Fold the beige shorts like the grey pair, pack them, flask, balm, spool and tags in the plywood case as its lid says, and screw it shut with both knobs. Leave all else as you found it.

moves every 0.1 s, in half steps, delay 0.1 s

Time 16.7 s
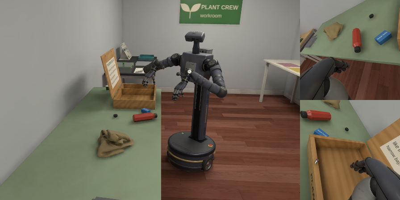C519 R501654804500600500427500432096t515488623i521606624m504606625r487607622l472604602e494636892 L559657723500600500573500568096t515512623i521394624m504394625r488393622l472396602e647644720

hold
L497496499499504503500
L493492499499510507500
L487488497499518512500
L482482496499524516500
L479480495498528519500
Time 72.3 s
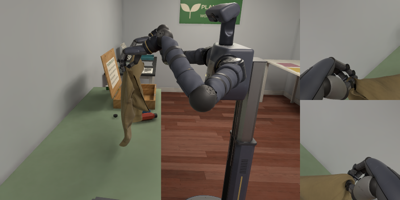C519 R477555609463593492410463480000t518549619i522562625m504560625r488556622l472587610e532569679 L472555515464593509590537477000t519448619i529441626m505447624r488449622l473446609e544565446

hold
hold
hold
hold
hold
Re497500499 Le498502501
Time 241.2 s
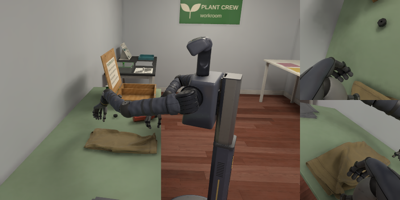C519 R507666606501597477406493467044t515517625i521577625m504577625r487577622l472579610e557616702 L417668637494599486562493422043t515482625i521424626m504424625r488423622l472421610e468618552

R494450496508510503500t500498500i500502500m500502500r500502500l500502500 L526442467506488499500t500502500i500498500m500497500r500498500l500498500
R493452495510510502500 L525444465506488499500t500502500i500498500
R493454495510508502500t500498500i500502500m500502500r500502500l500502500 L525442465505488502500t500503500i500498500m500498500r500498500l500498500
R494454496510508502500t500498500 L524446468505488502500i500498500r500498500
R494456496508510503500t500498500r500502500l500502500 L523448470506490499500t500502500m500499500r500498500l500498500
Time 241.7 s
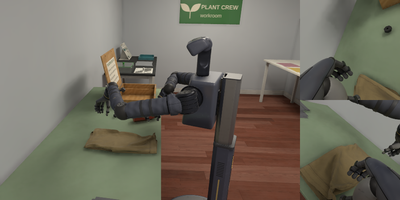C519 R505654606497599486404494474050t515515625i521579625m504580625r487580622l472582610e548608699 L423652628494599491570498429050t515486625i521421626m504421625r488421622l472419610e464615538

R496462496508508503500i500501500e469464487 L520456474504492500500m500499500
R495470498505504502500 L516464478503494501500
R497482499503502501500 L510478488500496500500
hold
L501498502
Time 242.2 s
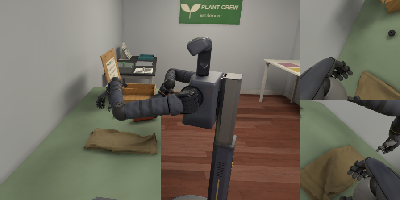C519 R504647605495599490403493478051t515514625i521580625m504580625r487581622l472583610e543603696 L427645624494600493574500433051t515486625i521420626m504420625r488419622l472417610e463613533

L500500500
R499500498t500499500 L500500496
R500506491 L503496476502500499500
R501512484503502501500i500501500m500501500r500501500l500501500 L508490453
R502516477503504501500 L511486434504502498500e500496428
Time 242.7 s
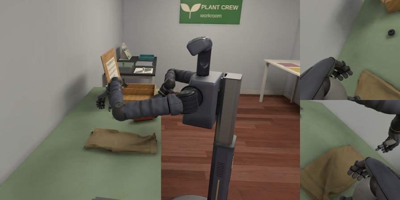C519 R504648604495599490403493478052t515513625i521580625m504580625r487581622l472583610e541604695 L428644619494600494574500433051t515486625i521420626m504420625r488419622l472417610e463613527

R503520474503504501500t500499500m500502500 L514484421503502496500
R502522472503504501500i500501500m500501500r500501500 L514482412503502496500
R503522471503504501500t500498500i500501500m500501500r500501500l501501500 L518480410504502496500
R503524471503504501500t500499500 L517480409504502496500
R503524470503504501500t500499500i500501500m500501500r500501500 L516480407502502495500
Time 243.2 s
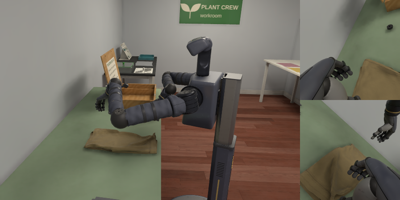C519 R504654597494600493402493482055t515512625i521582625m504582625r487582622l473585610e532609686 L432639596497600498573501431051t515486625i521420626m504420625r488419622l472417610e466613504

R503526470504504500500 L516482407502502495500
R503528471504504500500t500499500i500501500m500501500r500501500l500501500 L518484406503502496500
R503530476503504501500 L518488406503504496500
R503534479503504501500t500499500i500501500m500501500r500501500e483520471 L518490406501506497500e549478410
R504538482502504499500e486520471 L518494408499508498500
